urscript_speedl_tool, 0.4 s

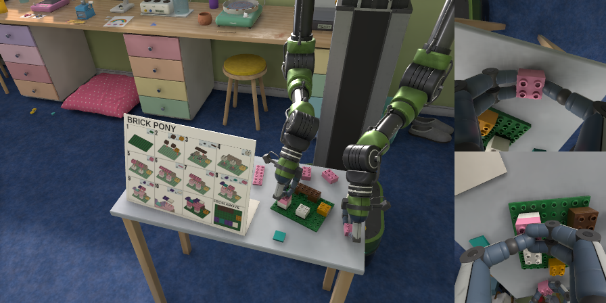R 138 798 720, 0 100 -1, 60 1 80, 0, tips 0 -3 126, 12 3 126, -12 3 127. L 317 843 613, 0 100 0, -14 0 -99, 27, tips 0 22 129, 12 -22 130, -12 -22 130. Base. Camera 848, -3 65 76, 100 5 0

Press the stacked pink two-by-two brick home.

speedl(in_tool([0.009, -0.004, -0.067, -0.01, 0.00, 0.08]), a=5) # right
rq_move(255) # right
set_thumb([0.000, -0.010, 0.004]) # right
set_index([0.000, 0.009, 0.002]) # right
set_middle([0.000, 0.010, 0.003]) # right
speedl(in_tool([-0.001, 0.002, 0.002, 0.00, 0.00, 0.00]), a=5) # left
rq_move(230) # left
set_thumb([0.000, 0.000, 0.000]) # left
set_index([0.000, 0.000, 0.000]) # left
set_middle([0.000, 0.000, 0.000]) # left
set_base([0.000, 0.000, 0.000])
